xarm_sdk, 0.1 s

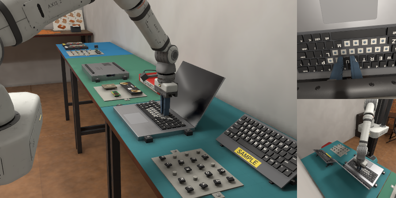R 596 367 835, 0 -1 -100, -15 99 -1, 15. Base. Camera 275 -680 1256, 22 92 -32, 97 -23 1
arm.set_servo_cartesian([595.9, 366.9, 835.1, -179.5, -0.3, -171.6])
arm.set_gripper_position(117)
base.move(0.0, 0.0, 0.0)

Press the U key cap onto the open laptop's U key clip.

arm.set_servo_cartesian([596.0, 366.3, 834.8, -179.5, -0.3, -171.8])
arm.set_gripper_position(85)
base.move(0.2, 0.0, 0.0)
